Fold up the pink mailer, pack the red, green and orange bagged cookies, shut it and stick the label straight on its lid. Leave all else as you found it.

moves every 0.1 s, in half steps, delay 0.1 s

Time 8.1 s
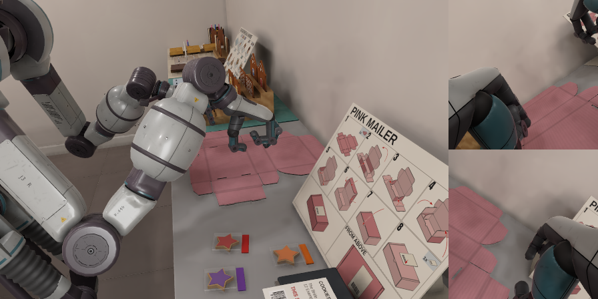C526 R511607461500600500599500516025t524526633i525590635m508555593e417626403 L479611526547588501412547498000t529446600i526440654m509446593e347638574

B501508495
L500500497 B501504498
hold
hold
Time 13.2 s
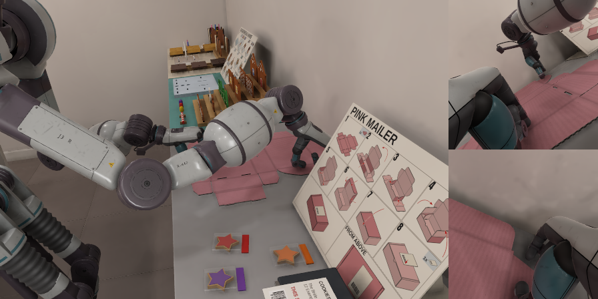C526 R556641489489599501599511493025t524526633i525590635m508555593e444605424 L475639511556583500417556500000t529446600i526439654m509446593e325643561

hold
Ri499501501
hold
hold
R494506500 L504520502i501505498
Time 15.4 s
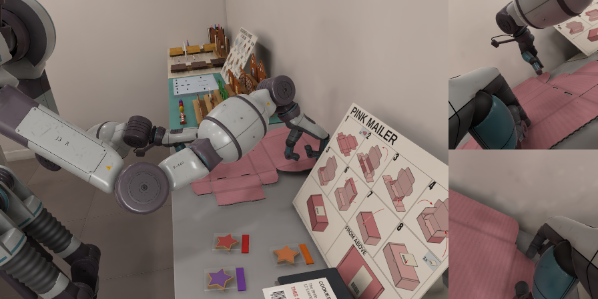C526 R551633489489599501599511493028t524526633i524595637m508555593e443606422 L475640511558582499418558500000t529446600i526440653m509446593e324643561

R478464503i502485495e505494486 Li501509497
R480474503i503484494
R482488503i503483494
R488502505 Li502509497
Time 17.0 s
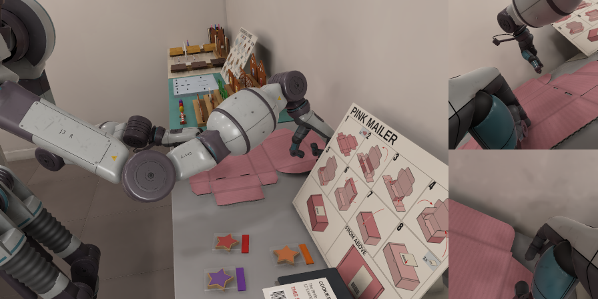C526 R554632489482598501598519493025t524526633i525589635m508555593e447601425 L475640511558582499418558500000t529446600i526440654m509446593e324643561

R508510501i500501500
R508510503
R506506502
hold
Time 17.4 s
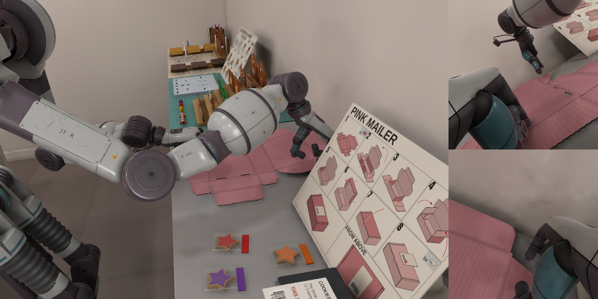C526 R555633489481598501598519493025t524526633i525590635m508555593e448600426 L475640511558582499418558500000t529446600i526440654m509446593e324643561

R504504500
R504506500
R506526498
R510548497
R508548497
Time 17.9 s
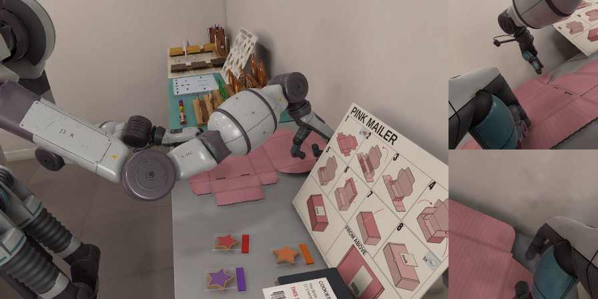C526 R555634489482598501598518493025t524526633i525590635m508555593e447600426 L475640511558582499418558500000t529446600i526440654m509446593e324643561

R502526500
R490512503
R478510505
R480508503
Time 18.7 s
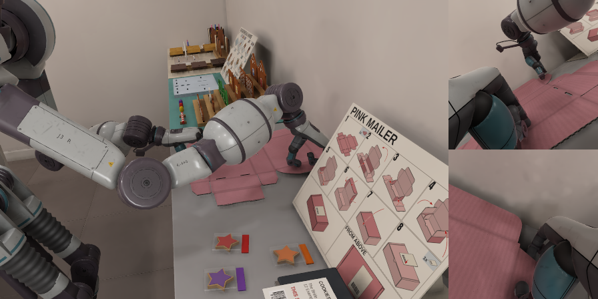C526 R552640489482598501598518493026t524526633i525591635m508555593e444604425 L475640511558582499418558500000t529446600i526441654m509446593e324643561

R478410501e515480487
R466418496500500500500
R456422493500498496500
R454430495498498496500
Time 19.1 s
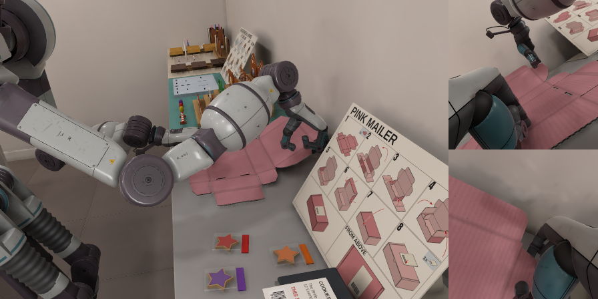C526 R546624489480598502598520492026t524526633i525591635m508555593e446602422 L475640511558582499418558500000t529446600i526441654m509446593e324643561

R470460496498500498500
R492488499
Ri500498499
hold
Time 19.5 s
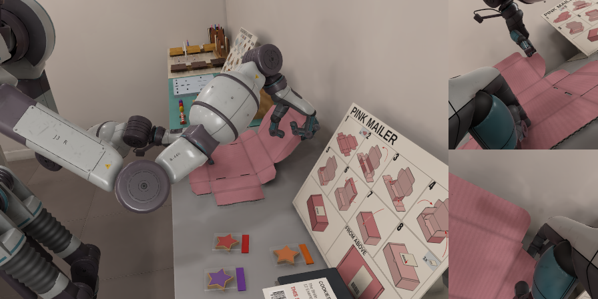C526 R539614488484599501598516493026t524526633i525591635m508555593e445603419 L475640511558582499418558500000t529446600i526440654m509446593e324643561

hold
R470476494500490500500
R437452486500480500500
R419448481500474502500 Li501509496
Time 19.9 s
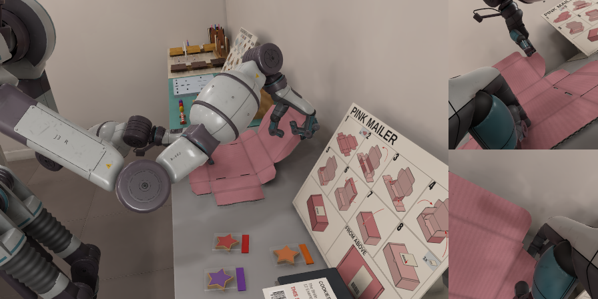C526 R537612488483599500598517495026t524526633i525591635m508555593e445603418 L475639511558582499418558500000t529446600i526441653m509446593e324643561

R417460481500470504500i500498500e483508451 L504536500
R421474481500466506500
R427484479500464506500
R433494482500464506500i500498500 Li501509497
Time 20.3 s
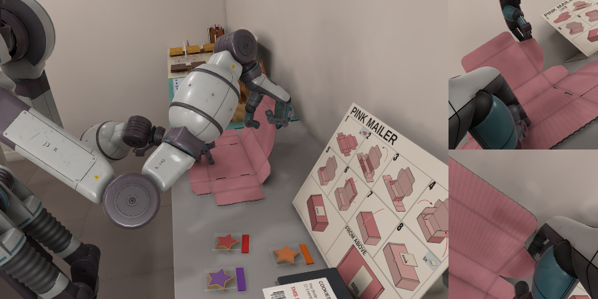C526 R517601483483599496596517520025t524526633i525590635m508555593e439606405 L474639511558581499418558500000t529445600i526439654m509446593e323643561

R439500482500464504500e482500445
R445506482500464504500e487488429 Li502510496
R451510483502466504500e484490435 Li502511496
R459514485502466502500 Li502511496
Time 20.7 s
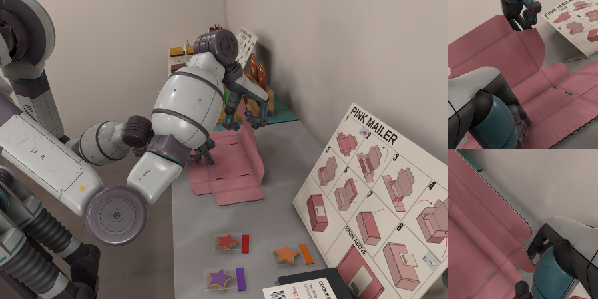C526 R505600479484598491589518542025t524526633i525590635m508555593e437605396 L474640511558582499418558500000t529446600i526440654m509446593e323643561

R465518488502464502500
R467520488502464502500 Li502511496
R471518488502466502500
R482512493502480502500i500500499
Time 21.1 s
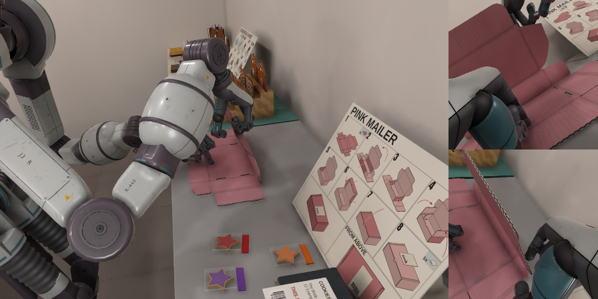C526 R496603476487598488575517564025t524526633i525589635m508555593e432606386 L475640511558582499418558500000t529446600i526440654m509446593e324643561

hold
hold
Li502511496
Ri500500501
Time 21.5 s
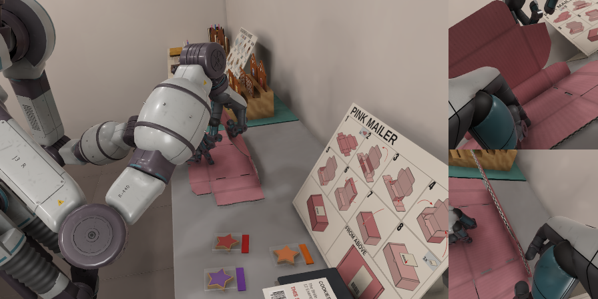C526 R493604475488599488569517570025t524526633i525589634m508555593e430606384 L475640511558582499418558500000t529446600i526440654m509446593e324643561

R504504500
R500510498500490500500i500501501
R490518493502476498500
R485524491504468498500
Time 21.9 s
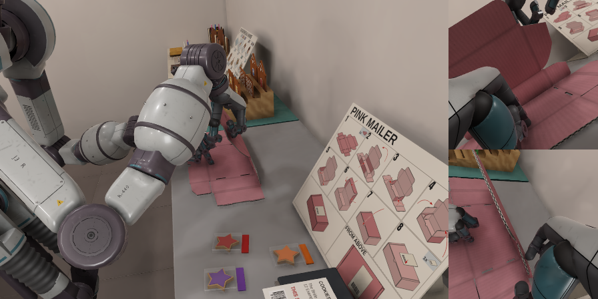C526 R492605475490599487563516576025t524526633i525590635m508555593e429606382 L475640511558582499418558500000t529446600i526440654m509446593e324643561

R483526489504464498500
R496538494504464500500
R518554499506464504500
R534570506508466507500 Li501511495
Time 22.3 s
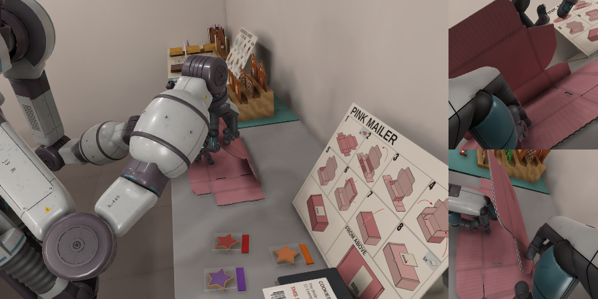C526 R490611473494599488544514589026t524526633i525590635m508555593e425607378 L474640511558582499418558500000t529446600i526440654m509446593e324643561

R541578515510470507500
R545584523510474507500i499500500
R546588535510478507500 Li501509497
R534576532506484502500
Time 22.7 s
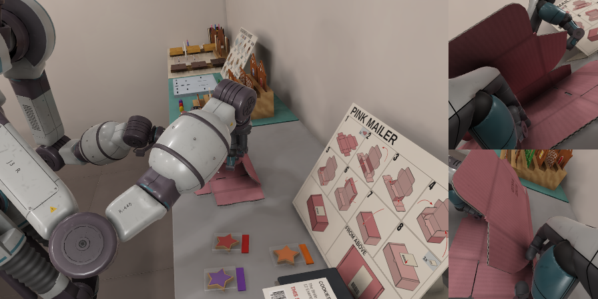C526 R499628478490599494521508597024t524526633i525588633m508555593e426610383 L475640511558582499418558500000t529447600i526441653m509446593e324643561

R511552517504492498500i499503502
R494536504502498496500i498507505 Li501509496m499499499
R490536499i497511507
R492534499i497512507 Li502511495
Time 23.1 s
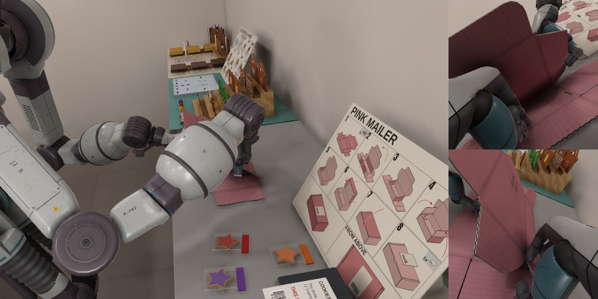C526 R500633480492600498518503598022t524526633i526583630m508555593e425611385 L474640511558582499418558500000t529446600i526439654m508446593e324643560

Ri497513508 L508536503i501511496
R494532502i497514508 Li501509496
Ri496515509 Li501510496
Ri496517510 Li502513495m501501500
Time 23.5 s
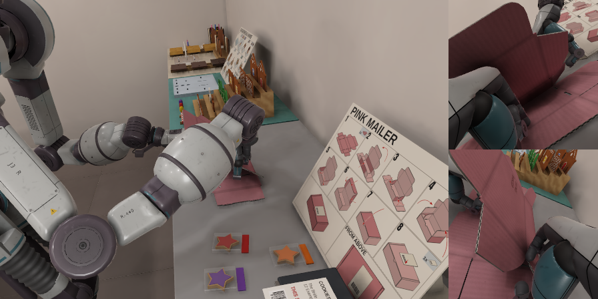C526 R500633480493600500518502598023t524526633i526585631m508555593e423612384 L474640511558581499419558500000t529445600i525437654m508445592e323643560

Ri496518510 Li502515494
R496530504i496519510 Lm501501501
Li502513495
Ri496519509 L510536503
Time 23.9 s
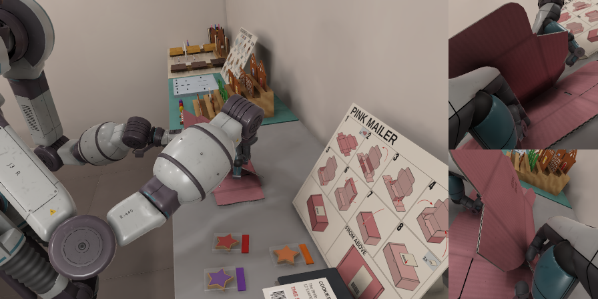C526 R500632480493600500518502598024t524526633i525587633m508555593e423612384 L474640511558581499419558500000t529445600i525438654m509446593e323643560

Li502513495
R498534506i496519508 Lm499499500
Ri496520508 Li502514495
Li503516494
hold
Ri496520508 Li503516493
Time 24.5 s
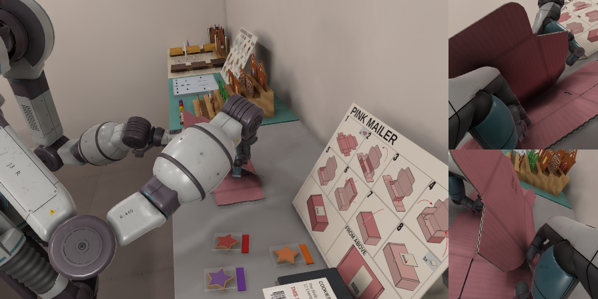C526 R500632480493600500518501598024t524526633i525588633m508555593e423612384 L474640511558581499419558500000t529446600i526439654m508445593e323643560

hold
Ri496521507 Li502516493
Li503517493m500500499
hold
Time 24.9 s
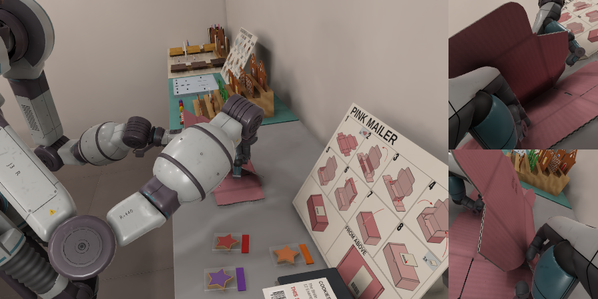C526 R500632479493600500518501598025t524526633i525588633m508555593e423612383 L474640511558581499419558500000t529445600i526439654m508445593e323643560

Lm501500499
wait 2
Lm500501500
Li503517493
Lm500501501
hold
Ri496521507 Li502517493
Lm499499500
hold
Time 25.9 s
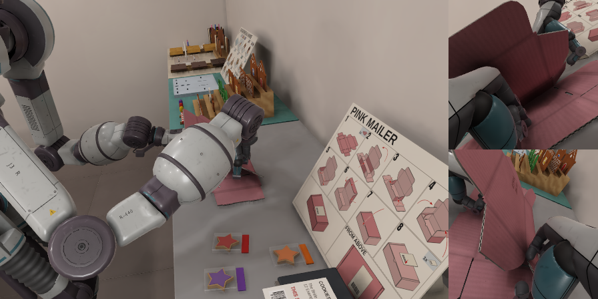C526 R500632479493600500518501598025t524526633i525589633m508555593e423612383 L474640511558581500419558500000t529446600i526440654m509446593e323643560

hold
hold
hold
hold
hold
Lm501500500
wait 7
Lm499500500
hold
hold
hold
hold
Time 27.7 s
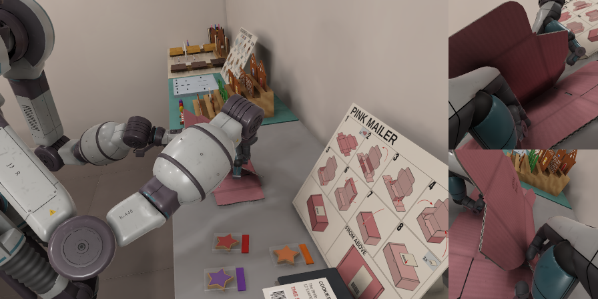C526 R500632479493600500518501598025t524526633i525589633m508555593e423612383 L474640511558581500419558500000t529446600i526440654m509446593e324643561

hold
hold
hold
Lm501501500
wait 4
Lm500499500
hold
hold
Li503516493
hold
Li503515493m499500500
hold
hold
Li503515493
Li503515494
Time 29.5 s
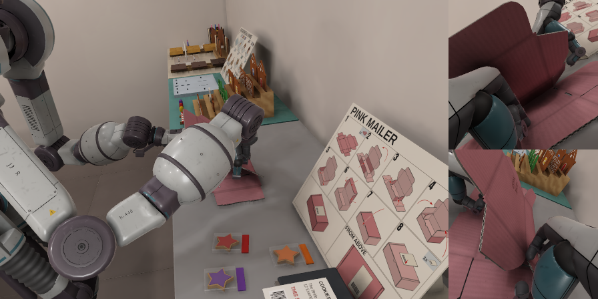C526 R500632479493600500518501598025t524526633i525589633m508555593e423612383 L474639511558581499419558500000t529445600i526439654m508446593e323643560

Li502514494
R499532508 Li501516493
R505526508 Li502518492m501500500
R513518511i497520507 Li504518492
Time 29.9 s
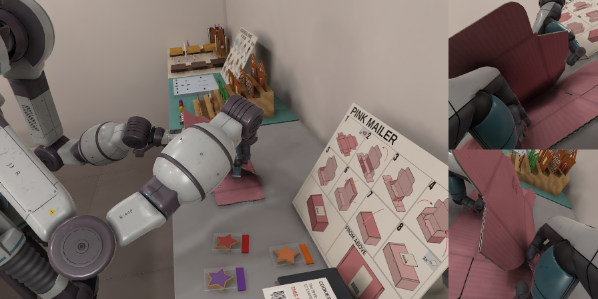C526 R500632479493600500518501598025t524526633i525590634m508555593e424612384 L474640511558581499419558500000t529445600i526439654m508446593e323643560

R527508510488498505500
R544496507485498509500
R554490502485504513500i498509502 Li504519492
R556482496489510511500i500495499 Li504519492
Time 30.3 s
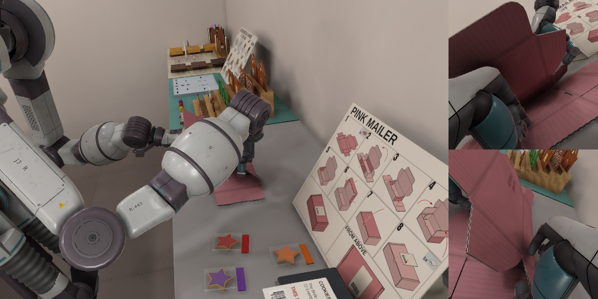C526 R505631480488599494516507598035t524526633i522608640m508555593e432607389 L475639511558581499419558500000t529445600i526441653m509446593e324643561

R559482486497518510500i502485496 Li504517492
R560484478506526506500t501500500i503484495 Li503515493
R552488471512530499500i502489496
R540494469514530493500t500499500i501495498
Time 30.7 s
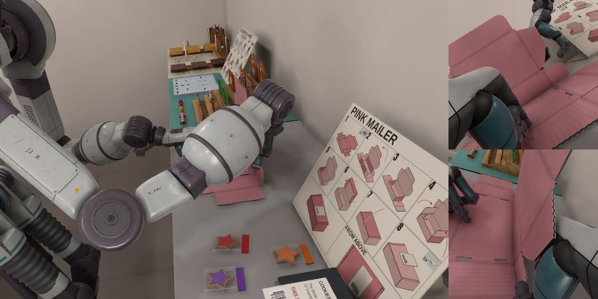C526 R516626478482598496528509596028t524526633i524595637m508555593e436604391 L475639511558581499419558500000t529446600i526442653m509446593e324643561

R530494464519530489500t499500500
R523494461519532487500 L502536500
R505500454513534489500e439534460 L502522500
R485502449505536492500 L504506502502502506500
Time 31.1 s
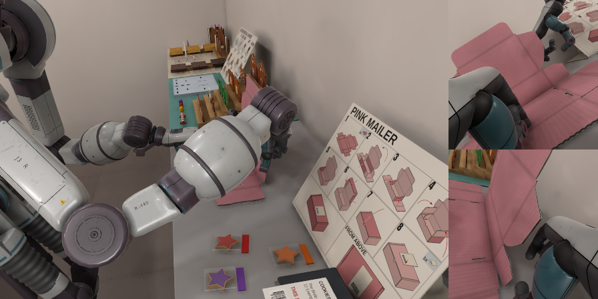C526 R523623471489599512549495587026t524526633i525591635m508555593e429608385 L475639511558581499419558500000t529446600i526441653m509446593e324643561

R469500450501538492500 L511498509501514508500
R453498459499538492500 L519494515503526510500i502511495
R427502477498538494500 L523492522503532512500i501506498
R408508494496538496500 L523490524501534512500i499497501
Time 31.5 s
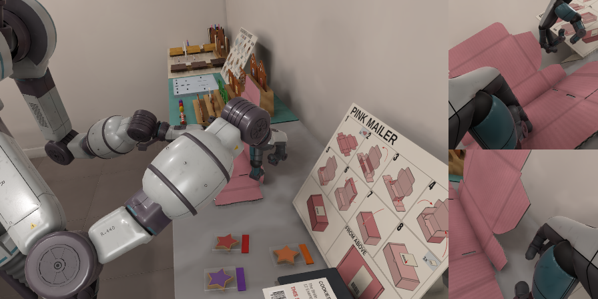C526 R515622460500599515573489568026t524526633i525591635m508555593e410615372 L478637513553584494416554511000t529447600i528450649m509446593e335638580

R399516517494536498500e420542497 L521490521501534512500i498495502
R399522535492534499500e434546522 L523490522501534512500
R406528554492530501500e447548543 L523490522501536514500i500498501
R414528564492526501500 L524490524499536514500i500497501
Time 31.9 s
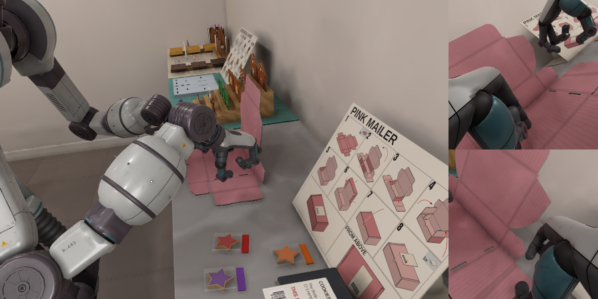C526 R495624464506599511588489546026t524526633i525591635m508555593e395625375 L483635516544588483418547532000t529447600i526443653m509446593e352622606

R423528577494520500500 L525496520501534512500
R430526586494514500500 L523504518503534510500
R434524588496512500500 L523504516503536510500
R436524588496512500500 L525504518503536510500
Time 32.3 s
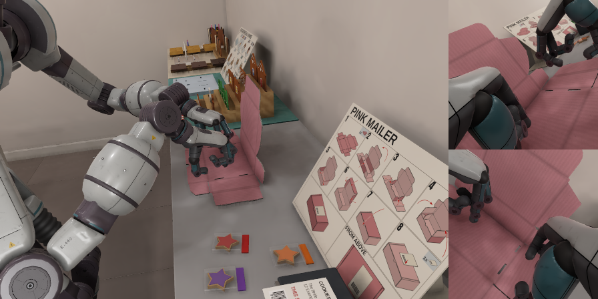C526 R481629478508599507593490534026t524526633i525591635m508555593e390632386 L487634519533591477424540550000t529446600i526440654m509446593e363608619

R436524588496512498500 L525506518503534510500
R438524584496514498500 L523506516503534510500
R451526573496520500500 L523504514503534510500
R470528556498524500500 L523504512503532510500e552470497
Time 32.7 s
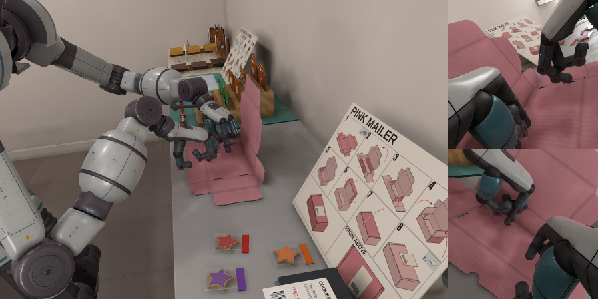C526 R467633496510599504596489525026t524526633i525591635m508555593e384639403 L491634523521594473436534569000t529446600i526440654m509446593e376592627

R486528531500516500500 L516520507502520506500e533490492
R495526510500506500500 L506536502500508502500e509508491
R498516500 L498532498
Li500501500
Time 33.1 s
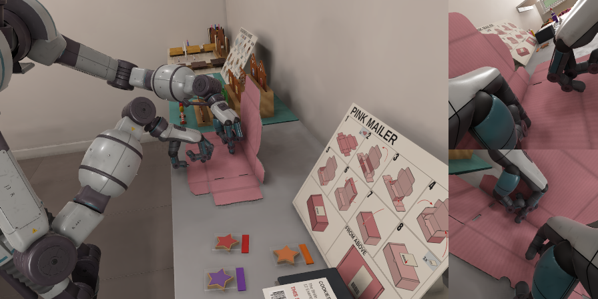C526 R464639504511599501599489513026t524526633i525591635m508555593e379643413 L494638525513595472446530579000t529446600i526440654m509446593e383590626

R500502500 L496512500i500501500
Li499500500
hold
hold
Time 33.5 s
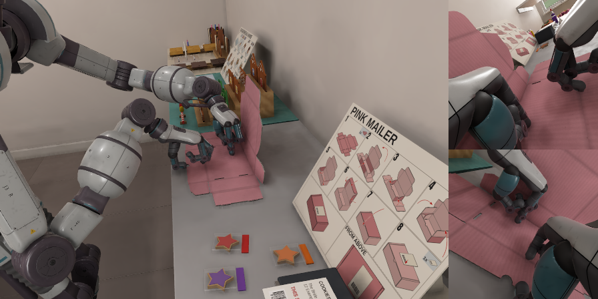C526 R463639504511599501599489513026t524526633i525591635m508555593e379643413 L494638524513595471446531578000t529446600i526440654m509446593e383590626

R500500500 Li500501500
R498498500
hold
hold
hold
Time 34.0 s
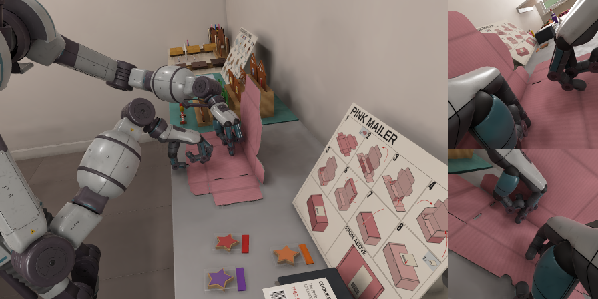C526 R463639504511599501598489513026t524526633i525591635m508555593e379643413 L494638524513595471446531578000t529446600i526440654m509446593e383590626

L500516500i500502499
L500520500
L498526500i500503499
L498532502i499500500
L498534502i500501500
hold
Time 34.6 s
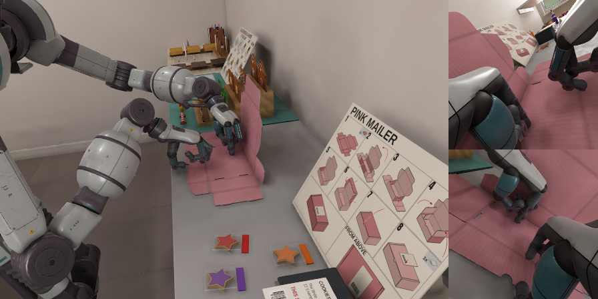C526 R463638504511599501598489513026t524526633i525591635m508555593e379642413 L494638524514595471447532578000t529445600i526441654m509446593e383590625

hold
Li500502499
R504500500
R502504500 L500534498
R498512502 L500536498i499500500
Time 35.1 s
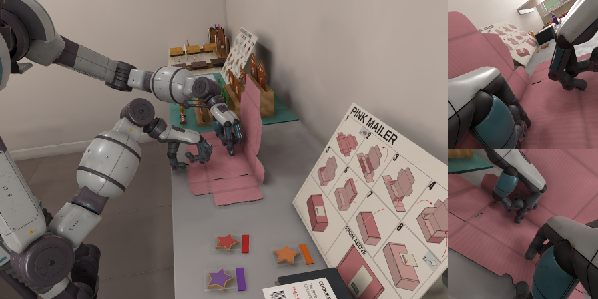C526 R462639504511599501598489513026t524526633i525591635m508555593e378643413 L494639524514594470447532578000t529446600i526440653m509446593e383591625

R496518502e495500490 L500538500i500499500
R496518502
R498514500
R502510500500498502500
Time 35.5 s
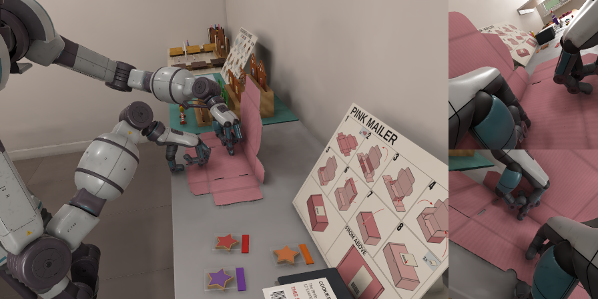C526 R461641504511599502598489513025t524527633i525591635m508555593e377643411 L494639524514594470447533578000t529447600i526441653m509446593e383591625

R504508500t501498501 L500540498i499499501
hold
Li500499500
R510506501t501497502 Li500502499
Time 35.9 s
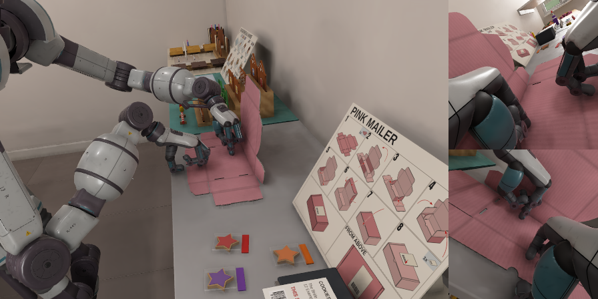C526 R460641504510599502598490514024t524528632i525591635m508555593e377643411 L494638524514594470447533578000t529446600i526440654m509446593e383591625

R518506501t501496502 L500542500i499499501
R524506504 Li499498501
R526506504t501498502 Li499500500
R522506501 Li500502499
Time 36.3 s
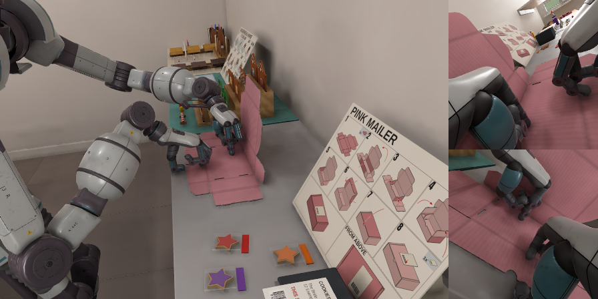C526 R463641504510600502598490514027t524525633i525590635m508555593e379642412 L494639525514594470447533578000t529446600i526439654m509446593e382591625

hold
R512508501t500501500 Li500503499
Li500504499
Rt499503499
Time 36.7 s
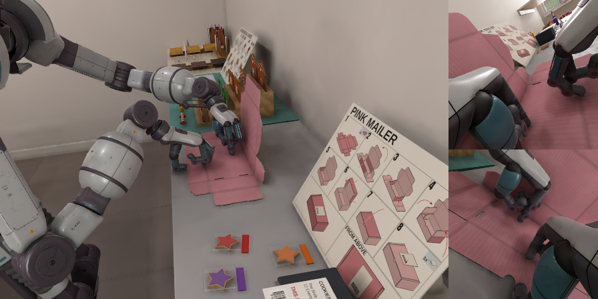C526 R464641504510600502598490514029t525523635i525590635m508555593e380642412 L494638524514594470447533578000t529445600i526440654m509446593e383591625

Li500503499
R512510501t499504499 L500540498i500502499
R514504501
R516496501t500505498
R516488501 L500540498i500501500
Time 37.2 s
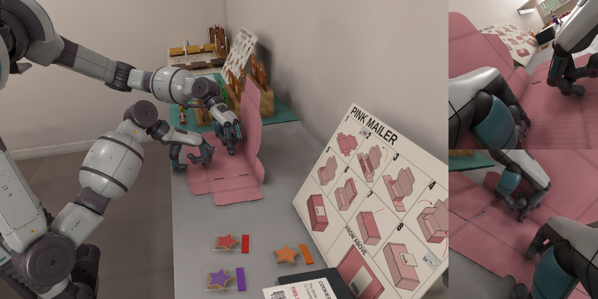C526 R464640505510600502598490515029t524523635i525590635m508555593e380642413 L494639525514594470447533578000t529446600i526440653m509446593e383591625

R518482501t500507497
R520478501t500507496
R524476504t500508496 L498542498i500503499
R528476504t500509495
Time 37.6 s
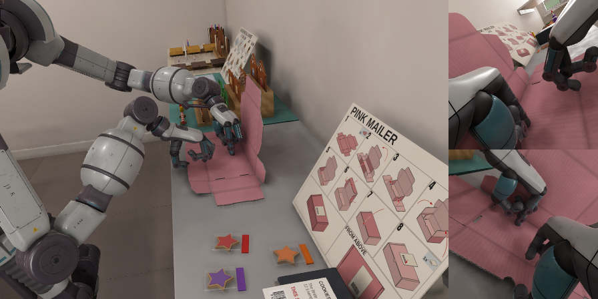C526 R465636504510599502598490515029t524523635i525590635m508555593e383642415 L494639525514594470447533578000t529446600i526439654m509446593e382591625

R530476504e542488503
R530482504t501510495e544486495 L496544496i501505498
R526492502e528490496 Li501506498
R508510495t502508496e501500492
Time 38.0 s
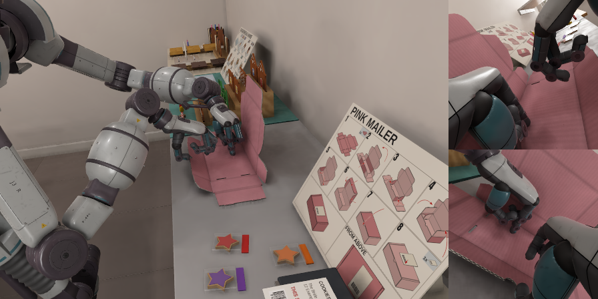C526 R468631505510599502598490515026t523526632i525590635m508555593e389640415 L494639525515594470446533578000t529446600i525438654m509446593e382591625

R493524486t502507498e478506476
R482528467500498494500e459504447 Li501507498
R477526448503494488500t500501501e447498416 Li501508497
R480526463503492486500t499495503e451496421
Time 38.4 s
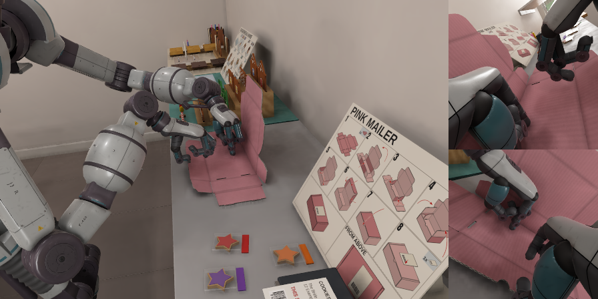C526 R466634502512599501598488515020t525532630i525590635m508555593e385640409 L494639525515594470447533578000t529446600i525438654m509446593e382591625

R492534495503490488500t499494503 L496540498
R501528516501492492500
Li501506498
L494542498
